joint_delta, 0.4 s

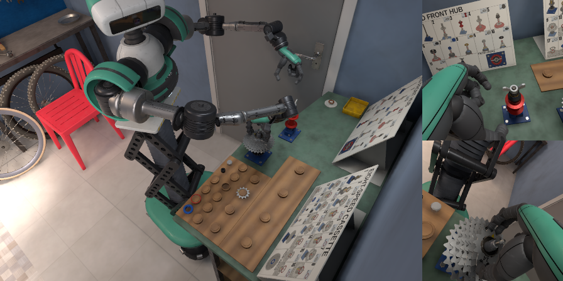R joints 86 9 -107 55 131 -88 -116, 446 -5 134, -1 0 -100, -91 42 1, 58, tips 15 10 125, 24 83 126, 6 84 125, -10 41 59, -22 41 53. L joints 45 59 -39 101 79 -60 25, 525 213 251, -8 -42 -90, -98 19 -1, 40, tips 15 -9 117, 15 -85 118, 6 -43 75, -9 -40 66, -21 -39 60. Torso joints 381. Base. Camera 567 -792 995, -26 62 -74, 95 28 -10

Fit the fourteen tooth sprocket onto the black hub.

R500502500504499502501512t500494500i500506500m500506500r500500502l501499501 L500500500500500500500499t500499500i500500500m500500500r500500499l500500500
